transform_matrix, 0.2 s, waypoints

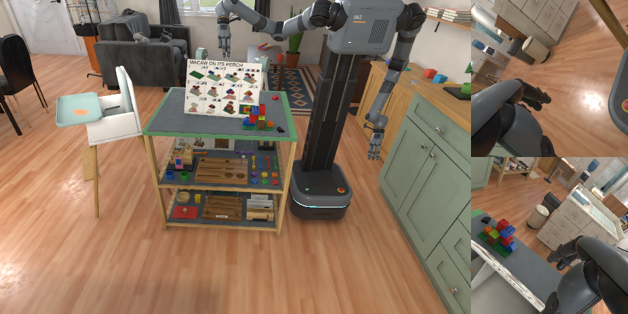R 16 -685 1129, 0 1 -100, 100 2 0, 91, tips 17 -7 124, 28 100 125, 6 100 125, -13 40 66. L 112 260 541, 20 14 -97, -85 52 -9, 96, tips 17 13 122, 29 -106 123, 6 -107 125, -18 -107 121. Base. Camera 1532 -633 1520, -81 1 -59, -1 100 2
right matrix: -0.017 1.000 0.001 0.016 1.000 0.017 0.012 -0.685 0.012 0.002 -1.000 1.129; gripper: 0.091; thumb: 0.017 -0.007 0.124; index: 0.028 0.100 0.125; middle: 0.006 0.100 0.125; ring: -0.013 0.040 0.066
left matrix: -0.493 -0.848 0.195 0.112 -0.841 0.522 0.143 0.260 -0.223 -0.094 -0.970 0.541; gripper: 0.096; thumb: 0.017 0.013 0.122; index: 0.029 -0.106 0.123; middle: 0.006 -0.107 0.125; ring: -0.018 -0.107 0.121
base: 0.000 0.000 0.000

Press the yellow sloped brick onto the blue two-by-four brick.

right matrix: -0.035 0.999 -0.006 -0.041 0.999 0.035 0.007 -0.675 0.007 -0.005 -1.000 1.113; thumb: 0.017 -0.006 0.124; index: 0.029 0.100 0.125; middle: 0.006 0.101 0.125; ring: -0.013 0.041 0.066
